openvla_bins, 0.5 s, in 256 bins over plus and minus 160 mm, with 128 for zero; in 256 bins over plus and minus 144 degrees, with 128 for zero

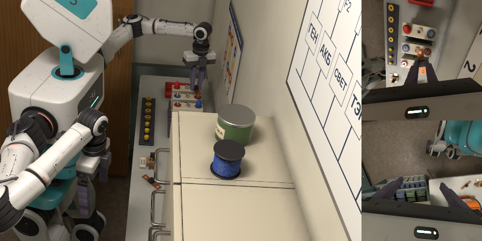R -247 210 1316, -9 80 59, 23 -56 80, 128. L 63 -143 1960, -10 81 58, 94 -13 33, 21. Base. Camera 1253, 9 -80 -59

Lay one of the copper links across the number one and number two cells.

128 128 128 128 128 128 255 137 116 175 127 140 136 0 128 128 128
